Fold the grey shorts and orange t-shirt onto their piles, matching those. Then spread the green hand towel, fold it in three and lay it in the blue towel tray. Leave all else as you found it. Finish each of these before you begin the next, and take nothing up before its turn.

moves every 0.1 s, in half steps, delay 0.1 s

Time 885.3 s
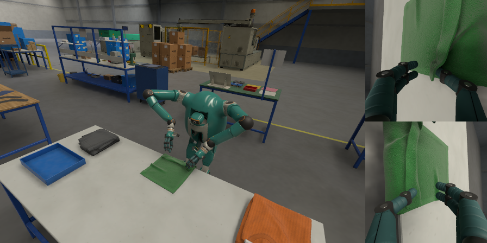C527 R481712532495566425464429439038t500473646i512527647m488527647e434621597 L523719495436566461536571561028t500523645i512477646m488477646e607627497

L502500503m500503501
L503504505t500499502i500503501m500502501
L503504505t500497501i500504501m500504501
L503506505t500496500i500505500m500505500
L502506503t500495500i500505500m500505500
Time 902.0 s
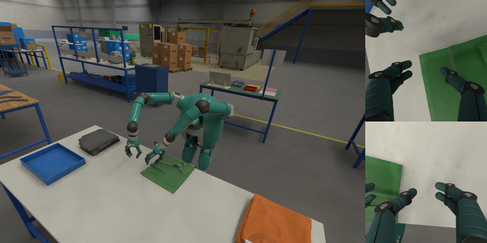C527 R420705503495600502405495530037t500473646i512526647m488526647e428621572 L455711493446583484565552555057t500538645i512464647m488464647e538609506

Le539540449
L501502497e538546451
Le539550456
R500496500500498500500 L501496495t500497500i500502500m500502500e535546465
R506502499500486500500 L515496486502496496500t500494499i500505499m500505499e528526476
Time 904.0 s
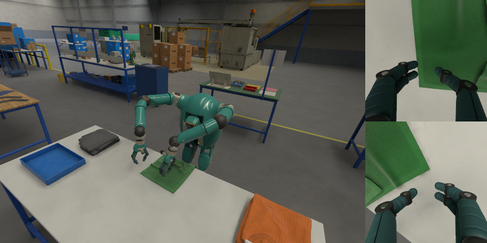C527 R435711495495600497417495445035t500473646i512526647m488525647e432625566 L485711467482598490562519576034t500526646i512476646m488476646e562623486

R523510488500468500500 L534510459504492488500
R524512486500468500500 L531510463506492487500
R522514487500470500500 L527512467506492487500
R521516488500470500500e512508488 L524516469504492488500
R517520490500476500500 L519520477504494491500
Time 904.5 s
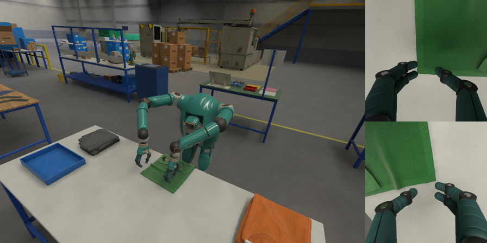C527 R441714491497600496437495423035t500473646i512525647m488525647e434629563 L493714457494600495557508581034t500526646i512475646m488476646e561629486

R514522492500484500500 L515524482502496492500
R510526494500492500500 L509526488e489516504
R506526494 L505526492e492512502
R503518498 L501516497
hold
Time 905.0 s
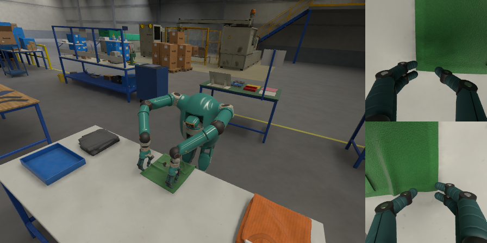C527 R443720490497600496443495418035t500473646i512525647m488525647e436633560 L495720454497600496556505583034t500526646i512475646m488476646e559633486

R500498500
hold
hold
R500502500 L502504499500498500500
R498506501 L502506499
R498510501 L503508501
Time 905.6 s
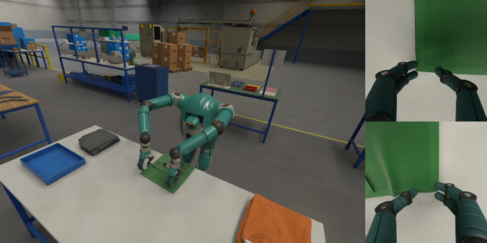C527 R443720490497600496443495418035t500473646i512525647m488525647e436633561 L495721454497600496556505583034t500526646i512475646m488476646e559633486

R498512501 L503512501
R498514501 L503514498
R499516503 L502516499
R499516503 L502514499
R497514502499500498500 L502512499
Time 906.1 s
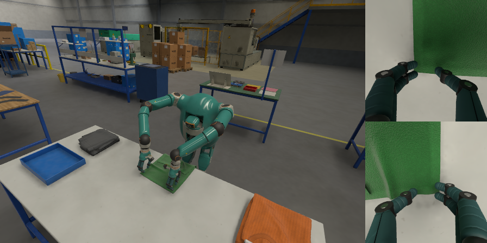C527 R443724490497600496443495418035t500473646i512525647m488525647e436635560 L496724454497600496556505583034t500526646i512475646m488476646e559636486

R498510501 L503510501
R498506501 L501508502
hold
hold
hold
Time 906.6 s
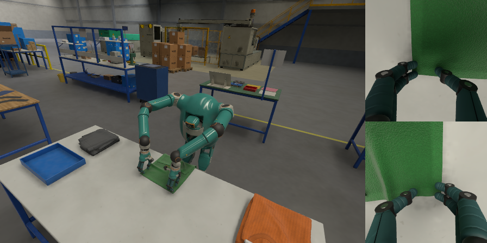C527 R442726491498600495443495418035t500473646i512525647m488525647e436637561 L496726454497600496555505583034t500526646i512475646m488476646e559637486

R499502498 L500502500
R499504498501498502500 L500504500
R502506499 L499506498
R502506499 L499504498
R500508500 L500504500
R500506500 L500506500
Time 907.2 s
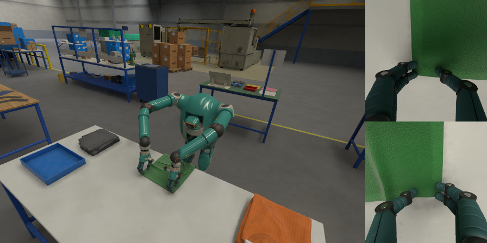C527 R442727490497600496443495418035t500473646i512525647m488525647e437638560 L496727454497600496555505583034t500526646i512475646m488476646e559638486

R500506500 L500508500
R500506500
hold
R499506498
Rt500500499
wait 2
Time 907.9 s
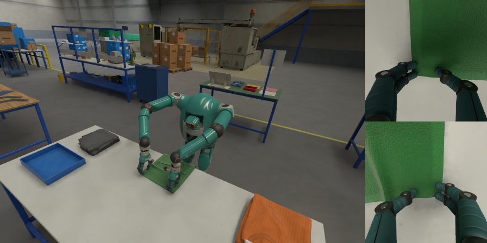C527 R442728490497600496443495418034t500474645i512525647m488525647e437638560 L496727454497600496556505583034t500526645i512475646m488475646e559638486

L499506498
R499506498498502501500t500500501 L499508498501500502500
Ri500499500
L500506500
Rm500499500 L500506500498500501500t500497499i500503499m500503499
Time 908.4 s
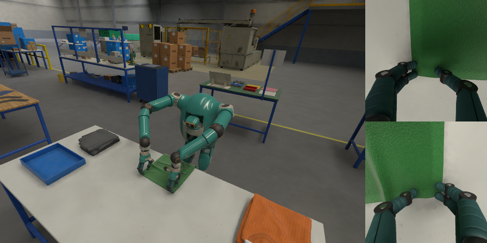C527 R442728490497600496443495418034t500474645i512525647m488525647e437638560 L496727454497600497556505583033t500525645i512475646m488475646e559639486

R500504500497500502500t500510497i500491497m500491497 L499506498497500502500t500487496i500511497m500510497
Rt500521492i500482494m500482494 L499504498495500503500t500477491i500518494m500518494
R499504498497500502500t500530487i500475491m500475491 L499504498495500503500t500472487i500522492m500522492
R497502499495500503500t500524489i500480492m500480492 L499500498495500503500t500478489i500519493m500519493
R500500500495500503500t500514494i500486495m500486495 L500500500t500487495i500513496m500513496
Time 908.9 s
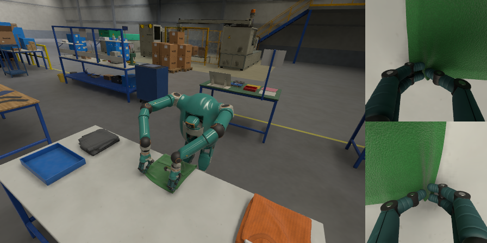C527 R442729490495600493443491418000t500493638i512509642m488509642e436637561 L496728454495600493556508583000t500506638i512491641m488490642e560637486

R501502502497500502500t500514494i500486495m500486495 L502502499497500502500t500486494i500512496m500514495
R500504500497500502500i500487495m500486495 L500506500497500502500i500512496m500515495
R499506498497500502500t500516492i500485494m500484494 L500508500498500504500t500483491i500514494m500516493
R500506500497500502500t500517491i500484493 L500508500498500504500m500517493
R500508500m500483493 L502506499497500502500t500482490i500515493m500517492
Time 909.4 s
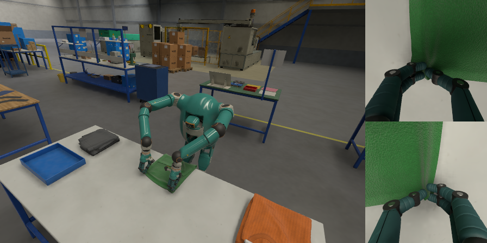C527 R442729490493599489443487419000t500494640i512508643m488508644e435637562 L496728454492599490555512582000t500506640i512493643m488491644e562636485

R500508500499500503500t500518490i500483493m500483492 L500506500
R500508500498500504500 L500508500498500501500t500482490m500518492
R500508500497500502500i500483492m500482492 L500508500497500502500
hold
R498506501t500519490 Lt500481489i500515493m500519491
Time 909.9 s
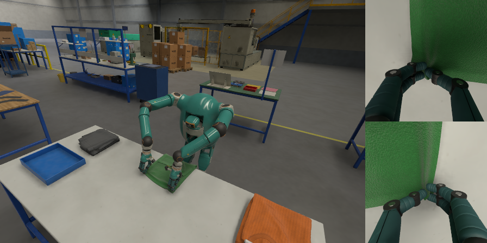C527 R442729490491599487443484419000t500493641i512508644m488508644e435636562 L496728454491599487555516582000t500506641i512493643m488491644e563635485

Ri500483492m500482491
Rt500519489
Rt500519489i500482492 L500506500i500515493
hold
Rt500520489i500482491
Rm500481491 Lt500482489m500520491
hold
R500506500 L502504499500500500500
R500504500498500501500t500520488i500481491 L502502499t500481489i500509495
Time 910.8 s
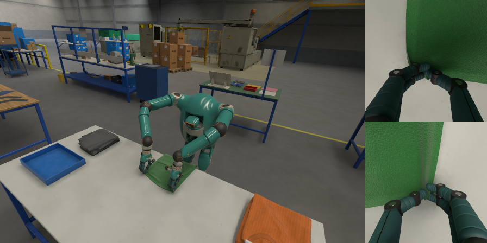C527 R442729490491599487443484419000t500494641i512508644m488508645e435636562 L496728454491599487555516582000t500504640i512500641m488490645e563635485

R501500502 L500498500498500501500
R499494503499498503500 L501492502497498502500m500521490
R499490503498496504500 L501488502497498502500i500510495m500522490
R501484502495498503500t500521488m500480490 L502486503497498502500t500481489
R501484502495498503500 L502486503497500502500
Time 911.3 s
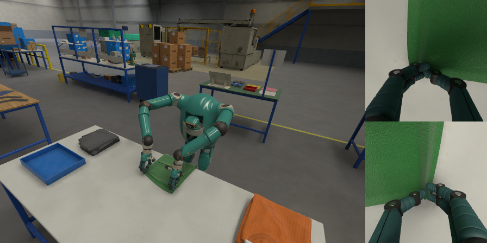C527 R442727490489598484445481419000t500493641i512507645m488508645e433633563 L496726454489598485554519582000t500503641i512500641m488490645e564632484

R501484502497498502500 L502486503495500503500i500511494m500523489
R501486502497498502500 L502486503497498502500t500481488i500512494
R501488502497498502500i500480490 L502488503497498502500
R501490502497498502500 L501490502m500524488
R501492502 L501492502498500501500t500480488
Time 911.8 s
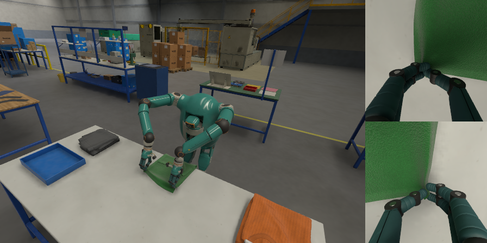C527 R443723491487597480447477419000t500494642i512507645m488508645e432629565 L497722455487597481553523582000t500503641i512500642m488490646e566627484

R500496500
R500498500 Li500513493
Lt500480487
Lm500525487
R500502500
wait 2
R500504500
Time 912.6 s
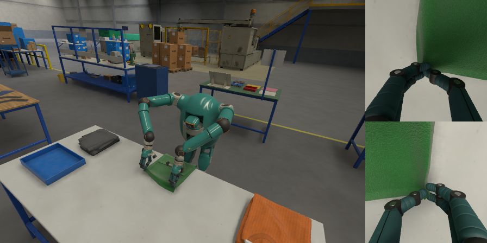C527 R443722491487597480447476419000t500494642i512507645m488508645e432629565 L497722455487597480553524581000t500502641i512500642m488490647e567627484

hold
hold
L500500500
hold
R500500500499498503500 L500500500498500501500
R501498502498498504500 L500498500497498502500
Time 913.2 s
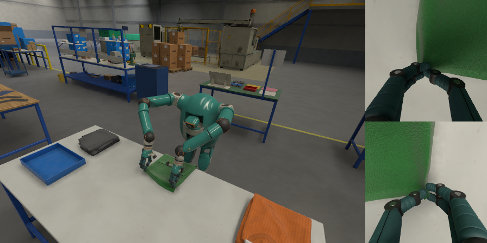C527 R443722491486597480448475418000t500494642i512507645m488508645e432629565 L497722455487597480553524581000t500502641i512500642m488490647e567627484

R504494502493500504500 L501496502493498504500
R503492505490500506500 L502492503488498507500
R503490505486498508500e498476508 L503490505486500508500e503470505
R506488506485498509500 L503488505485498509500
R506486506483498510500 L504486507483498510500
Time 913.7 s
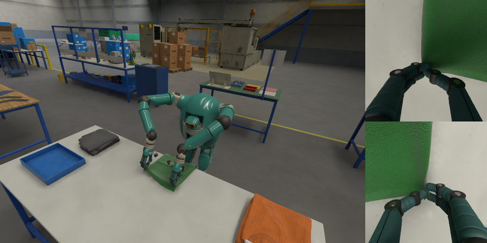C527 R444719491480593469451463421000t500494642i512507645m488508645e431624567 L497719456481593469550536579000t500502641i512500642m488490647e568620485

R505490509481498511500t500521487 L505490509481498511500
R507486508481498511500 L504488507481498511500
R505488509481498511500 L505488509481498511500
R505490509482498513500 L505488509481498511500
R506490510482498513500 L505488509482498513500
